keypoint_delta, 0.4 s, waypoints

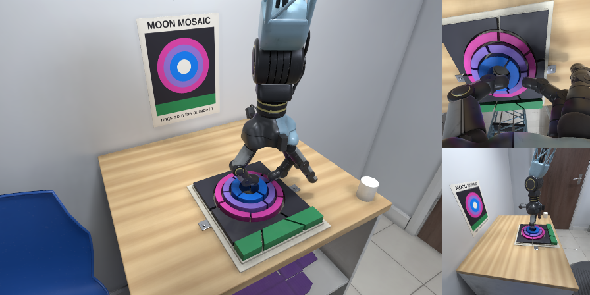R 98 414 490, -1 100 -2, 95 1 31, 23, tips 0 -26 158, 30 111 168, 0 21 160, -30 112 167. Base. Camera 470, 0 55 84, 100 1 0

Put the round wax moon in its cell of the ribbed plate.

R632492500476500496526499512t500489500i500513489m500514500r500512490
